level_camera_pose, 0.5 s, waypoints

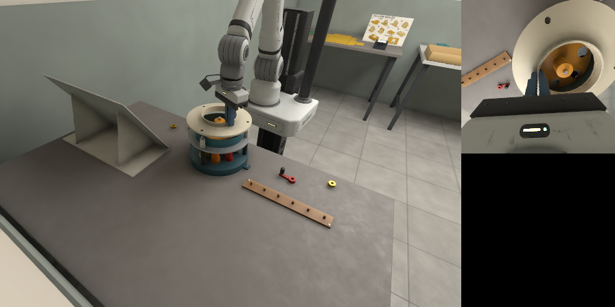R 15 388 643, 0 100 1, -59 -1 81, 4. Base. Camera 578, 3 63 77, 100 -5 0
R504597411500600501441499581004 B500500500

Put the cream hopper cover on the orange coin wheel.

R504600411499600502440498580000
